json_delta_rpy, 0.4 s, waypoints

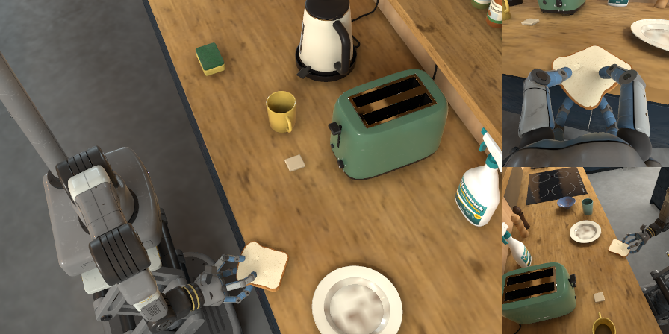R 274 -232 5, 92 20 -32, -7 -75 -66, 56, tips 0 -34 123, 35 0 123, 0 35 124, -35 0 124. Camera 211 -778 1294, 12 53 -84, 94 -34 -9

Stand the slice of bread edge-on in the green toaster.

{"arm": {"position": {"x": 0.9, "y": 0.5, "z": 0.1}, "rotation": {"roll": 0.0, "pitch": -0.1, "yaw": 0.0}, "grip": 0.36, "thumb": {"thumb_x": 0.0, "thumb_y": 8.0, "thumb_z": 1.0}, "index": {"index_x": -5.5, "index_y": 0.0, "index_z": 1.0}, "middle": {"middle_x": 0.0, "middle_y": -5.5, "middle_z": 1.0}, "ring": {"ring_x": 5.5, "ring_y": 0.0, "ring_z": 1.0}}}
